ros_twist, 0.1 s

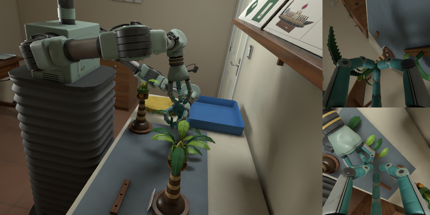R 534 -38 273, 25 -9 -97, 16 -98 13, 16, tips 0 -16 147, 14 8 147, -14 8 146. L 507 -37 149, -30 -89 -35, 14 32 -94, 8, tips 0 11 131, 11 -5 131, -11 -5 132. Base. Camera 571 -909 648, -12 89 -43, 98 18 10

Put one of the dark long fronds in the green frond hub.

right_twist: {linear: {x: -0.024, y: 0.007, z: -0.107}, angular: {x: 0.37, y: -0.14, z: 0.10}}
right_gripper: {position: 0.016}
right_thumb: {thumb_x: 0.000, thumb_y: 0.000, thumb_z: 0.000}
right_index: {index_x: 0.000, index_y: 0.000, index_z: 0.000}
right_middle: {middle_x: 0.000, middle_y: 0.000, middle_z: 0.000}
left_twist: {linear: {x: 0.000, y: 0.000, z: 0.000}, angular: {x: 0.00, y: 0.00, z: 0.00}}
left_gripper: {position: 0.000}
left_thumb: {thumb_x: 0.000, thumb_y: 0.000, thumb_z: 0.000}
left_index: {index_x: 0.000, index_y: 0.000, index_z: 0.000}
left_middle: {middle_x: 0.000, middle_y: 0.000, middle_z: 0.000}
cmd_vel: {linear: {x: 0.000, y: 0.000}, angular: {z: 0.00}}
